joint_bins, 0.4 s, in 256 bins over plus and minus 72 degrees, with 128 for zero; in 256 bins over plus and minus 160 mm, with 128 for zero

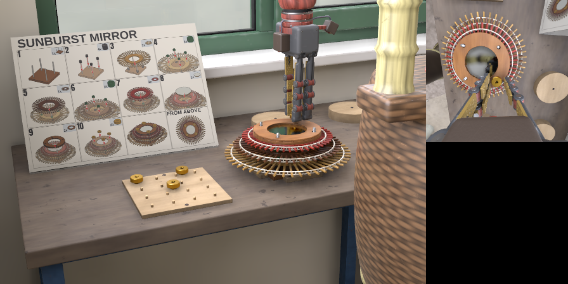R joints -12 17 44 97 0 22 -88, 498 103 110, 0 0 -100, 98 18 0, 34. Torso joints 320. Camera -647 569 474, 92 -23 -33, -25 -97 -3

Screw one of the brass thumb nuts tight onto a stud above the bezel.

128 128 128 128 129 128 43 65 128
